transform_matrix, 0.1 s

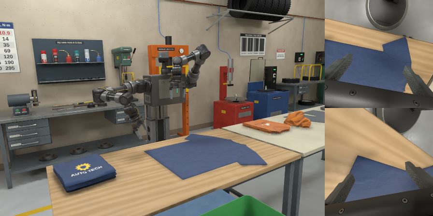R 371 -381 132, 3 40 -91, -68 68 28, 110. L 315 -35 361, 0 0 -100, 0 100 0, 110. Base. Camera 1842 -1022 621, -86 47 -19, 49 87 -3
right matrix: -0.733 -0.679 0.027 0.371 -0.613 0.679 0.404 -0.381 -0.293 0.280 -0.914 0.132; gripper: 0.110
left matrix: -1.000 -0.001 -0.001 0.315 -0.001 1.000 0.001 -0.035 0.001 0.001 -1.000 0.361; gripper: 0.110
base: 0.000 0.000 0.000

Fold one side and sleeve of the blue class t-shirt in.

right matrix: -0.575 -0.818 -0.011 0.384 -0.768 0.536 0.351 -0.359 -0.281 0.210 -0.936 0.122
left matrix: -1.000 -0.001 0.000 0.315 -0.001 1.000 0.000 -0.035 0.000 0.000 -1.000 0.362
